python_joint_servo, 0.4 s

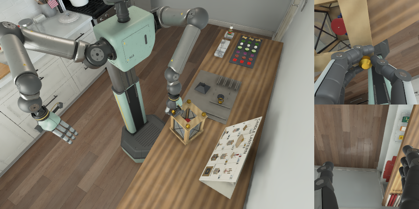R joints 41 138 -49 121 -72 30 67, 201 -594 423, 1 0 -100, 91 41 1, 126, tips 0 -75 145, 23 74 147, 0 74 147, -23 74 147. L joints 115 -5 -129 103 -45 16 -96, 438 -43 220, 0 0 -100, -38 -92 0, 14, tips 0 15 144, 23 4 142, 0 -17 146, -23 -10 146. Torso joints 930. Base. Camera 864 -557 1188, -45 40 -80, 72 69 -6
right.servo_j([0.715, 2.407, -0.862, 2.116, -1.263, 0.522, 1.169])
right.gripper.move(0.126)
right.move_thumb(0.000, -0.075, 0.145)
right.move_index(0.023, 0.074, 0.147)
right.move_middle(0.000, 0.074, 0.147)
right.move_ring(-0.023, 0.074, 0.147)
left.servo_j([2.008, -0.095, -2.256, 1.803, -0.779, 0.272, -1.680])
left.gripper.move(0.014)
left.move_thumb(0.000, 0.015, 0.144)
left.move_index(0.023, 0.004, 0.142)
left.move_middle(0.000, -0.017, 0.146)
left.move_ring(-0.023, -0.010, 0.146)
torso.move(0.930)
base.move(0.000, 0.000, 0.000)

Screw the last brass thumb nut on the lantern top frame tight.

right.servo_j([0.716, 2.404, -0.866, 2.118, -1.261, 0.517, 1.171])
left.servo_j([2.001, -0.094, -2.253, 1.805, -0.782, 0.259, -1.904])
left.gripper.move(0.001)
left.move_thumb(0.000, -0.004, 0.135)
left.move_middle(0.000, -0.003, 0.142)
left.move_ring(-0.023, 0.003, 0.141)
torso.move(0.932)
